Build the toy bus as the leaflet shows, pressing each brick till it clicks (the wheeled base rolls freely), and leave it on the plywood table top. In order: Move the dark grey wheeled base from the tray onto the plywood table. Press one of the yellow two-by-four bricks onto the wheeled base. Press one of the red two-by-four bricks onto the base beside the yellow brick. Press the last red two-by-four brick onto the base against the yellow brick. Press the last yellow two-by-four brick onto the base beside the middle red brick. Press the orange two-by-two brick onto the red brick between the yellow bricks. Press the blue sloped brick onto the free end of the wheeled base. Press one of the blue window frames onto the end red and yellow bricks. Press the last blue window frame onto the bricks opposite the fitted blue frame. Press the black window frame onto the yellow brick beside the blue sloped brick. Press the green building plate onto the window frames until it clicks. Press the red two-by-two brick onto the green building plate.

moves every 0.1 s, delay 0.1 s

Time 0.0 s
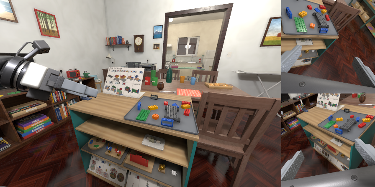C519 R562516278457538582588496548110e621544194 L460522322576548544562471427110e389561289 E529520

hold
R500498500 L500498500
R500491500e500491500 L500491500e500491500
R500483500e500483499 L500483500e500483500
R500477500e500479502 L500478500e500478501
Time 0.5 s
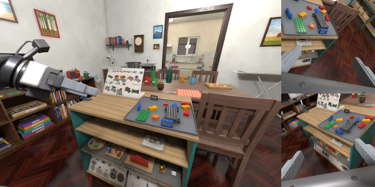C519 R562515278457538582588496548110e621544195 L460522322576548544562471427110e388560290 E529520

R500476500e501478505 L500476500e499475501
R500478500e500480502 L500478500e499477501
R500482500e500482500 L500481500e500482500
R500481500e500481500 L500481500e500481500
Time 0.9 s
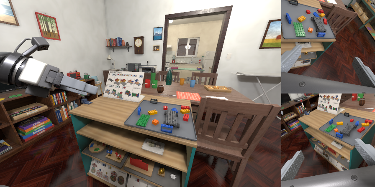C519 R562514278457538582588496548110e621544196 L460520322576548544562471427110e388559290 E529520

R500481500e500481500 L500482500e500482500
R500482500e500482500 L500483500e500483500
R500485500e500484498 L500485500e501485499
R500491500e499487494 L500491500e502492498
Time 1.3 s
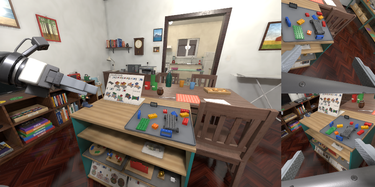C519 R562514278457538582588496548110e621544196 L460521322576548544562471427110e388559290 E529520

R500498500
hold
hold
hold
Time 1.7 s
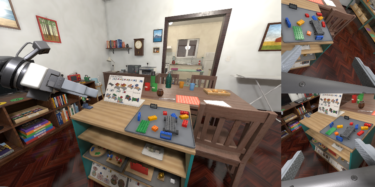C519 R562516278457538582588496548110e621544194 L460522322576548544562471427110e389561290 E529520

hold
B503500497
B511500490
B523500481
B534499471
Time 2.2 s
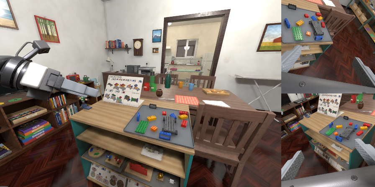C519 R562515278457538582588496548110e622544195 L460522322576548544562471427110e390561293 E529520

B543498462
L502500501 B551498455
R501500500 B557498450
B561497447
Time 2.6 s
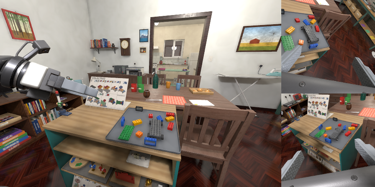C519 R562516278457538582588496548110e622544195 L460522322576548544562471427110e392561295 E529520

B564496444
B564496444
B563497445
B559497448
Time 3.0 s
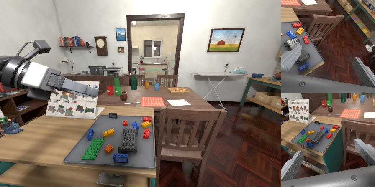C519 R562516278457538582588496548110e622544194 L460522322576548544562471427110e392560295 E529520

B554498452
B546498459
B538499467
B528499475
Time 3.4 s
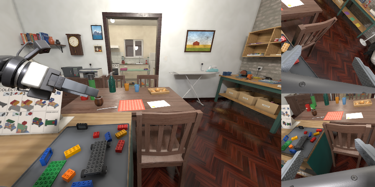C519 R562516278457538582588496548110e622544194 L460522322575548544562471427110e390560292 E529520

B517500484
L498499498 B507500494
hold
R499500500
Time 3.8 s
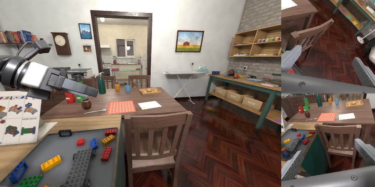C519 R562516278457538582587496548110e621544194 L460522322575548544562471427110e388561289 E529520

hold
hold
hold
E502502
E518518
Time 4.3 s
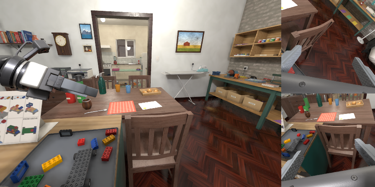C519 R562516278457538582588496548110e621544194 L460522322576548544562471427110e389561290 E529520

E543542
E563561
E563561
E542542
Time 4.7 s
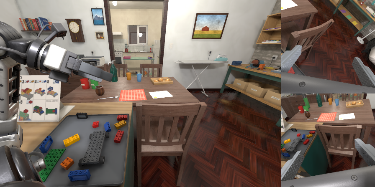C529 R571512267473538588595496531110e613540174 L478518329582548530547471417110e402556310 E540530

hold
hold
hold
hold
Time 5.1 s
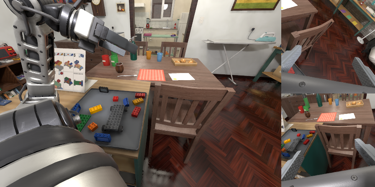C536 R574509260482538591598496521110e607538163 L489516332585548521538471412110e412554321 E546536

hold
hold
L501508506500502502460
L502518514501504503460
L503526521502506504460
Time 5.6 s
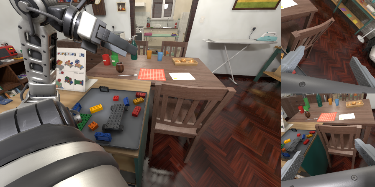C536 R574509260482538591598496521110e607538163 L490519335585550518536472411070e412557320 E546536

L503531525502507506476
L504535528502508507500
L504538531503509507500
L504539532503509507500
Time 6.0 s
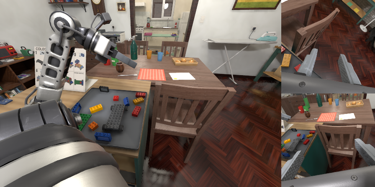C536 R574509260482538591598496521110e607538163 L492535347581558509526478406046e412561318 E546536

L504539532503508507500
L504539532504508507500
L504539532504509507500
L504538532504509507500
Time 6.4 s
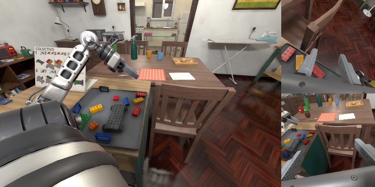C536 R574509260482538591598496521110e607538163 L494552361575566501515485402046e412559319 E546536

L504538532505509506500
L504537532505509506500e502478513
L504537532505508506500
L503534530505507505500
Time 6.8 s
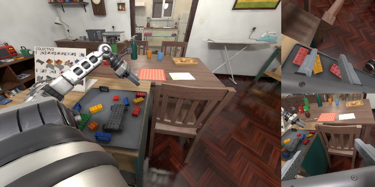C536 R574509260483538591598496521110e607538163 L495570375568573496502492400046e413550324 E546536

L502530528505507505500e515492515
L502526525504506504500
L503523522504505503500
L503520518503504503500
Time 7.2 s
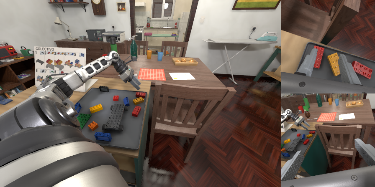C536 R574509260482538591598496521110e607538163 L496582386563577494492498400046e422551330 E546536

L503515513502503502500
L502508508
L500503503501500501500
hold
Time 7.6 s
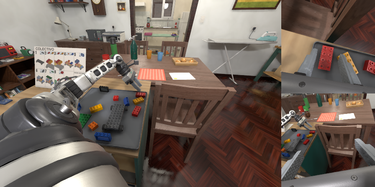C536 R574509260482538591598496521110e607538163 L497587390561579493489500401046e427554332 E546536

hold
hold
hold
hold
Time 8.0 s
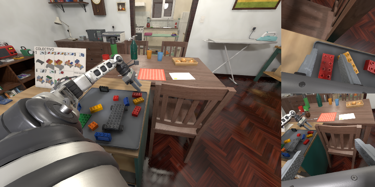C536 R574509260482538591598496521110e607538163 L497587390561579494489500401046e426554332 E546536

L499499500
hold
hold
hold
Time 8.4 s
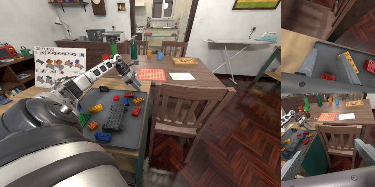C536 R574509260482538591598496521110e607538163 L497586390561579494489500401046e426554332 E546536

L503497492500497500532
L507493484500493499500
L510488476500489499500
L513486470500487499500e473478488
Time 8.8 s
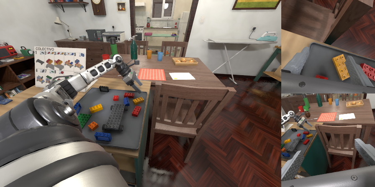C536 R574509260482538591598496521110e607538163 L499583383562579500500500400078e419550329 E546536

L516485465499487499500e479489487
L516485464499486498500e486500488
L515485465500485498500e490506489
L514485466500486499500
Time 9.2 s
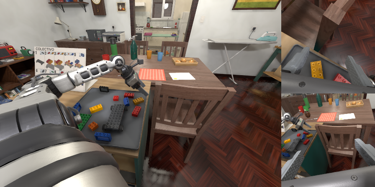C536 R574509260482538591598496521110e607538163 L506577368562577514521500402078e412548324 E546536

L513486469500487499500
L511488473499489499500
L509490477499491499500
L508492482500493500500
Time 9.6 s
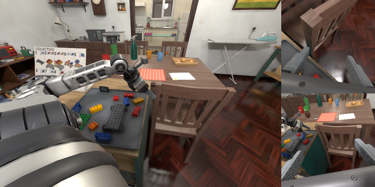C536 R574509260482538591598496521110e606538163 L511571356560576524538500407078e411547324 E546536

L505496489500496500500
hold
hold
L500500500
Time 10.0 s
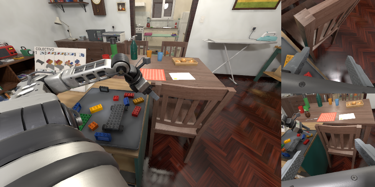C536 R574509260482538591598496521110e607538163 L513570353559576526541500409078e411544325 E546536

hold
B499500505
B498500516
B496500528
L499500500 B495500540
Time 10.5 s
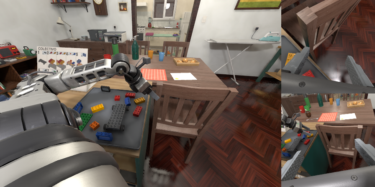C536 R574509260482538591598496521110e607538164 L512570353559576526541500409078e410544323 E546536

R499500501 L498500500 B494500551
B493499560
B492499566
B491500571
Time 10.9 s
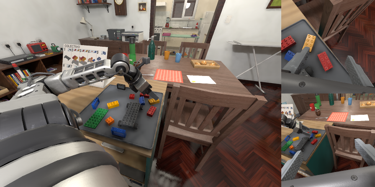C536 R574509260482538591598496521110e608538166 L512570353559576526541500409078e408545321 E546536

B491500574
L499500500 B491499574
B491499572
L500500500 B492499568
